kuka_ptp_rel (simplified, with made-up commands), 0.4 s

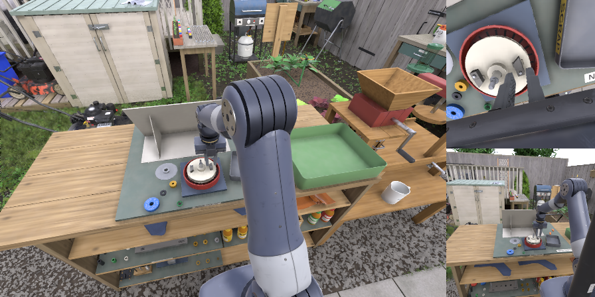R joints -8 38 80 0 61 12, 539 70 108, 0 1 -100, -7 -100 -1, 20. Torso joints 531. Base. Camera 22 136 690, 70 -15 -70, -22 -98 0

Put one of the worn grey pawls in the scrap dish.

PTP_REL {A1 0.04, A2 2.32, A3 0.09, A4 -0.09, A5 -2.42, A6 0.15}
